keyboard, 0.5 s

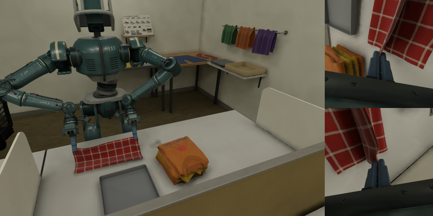R -438 626 771, 20 79 -58, 26 -62 -74, 2. L -148 627 870, 20 79 -58, -25 61 75, 2. Base. Camera 706, 0 46 89, 100 0 0

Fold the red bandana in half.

R> a1 f2 w3 z2 L> f2 w2 x2
